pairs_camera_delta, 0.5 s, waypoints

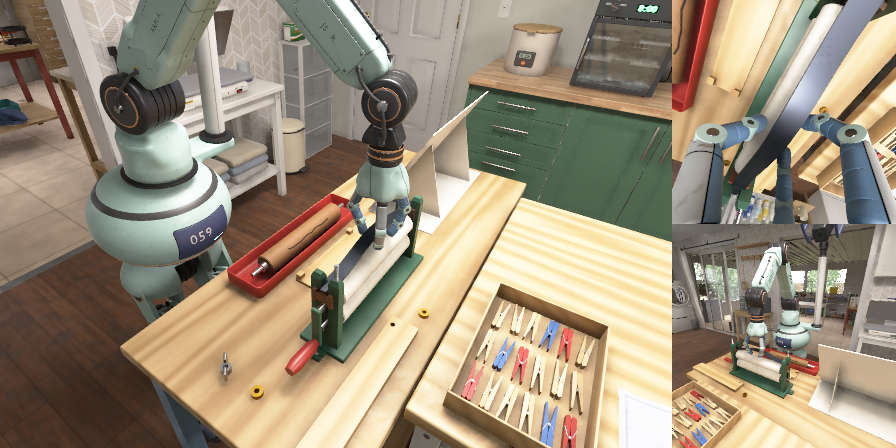R 79 18 718, -1 83 56, 83 32 -46, 43, tips 0 -30 147, 25 15 147, -25 15 147. Base. Camera 598, 2 -81 -58

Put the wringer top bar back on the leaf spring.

position x=+0 y=-28 z=-25 grip=+33 thumb thumb_x=+0 thumb_y=-20 thumb_z=+0 index index_x=+18 index_y=+10 index_z=+0 middle middle_x=-17 middle_y=+10 middle_z=+0 | base forward=+0 left=+0 turn_left=+0.0
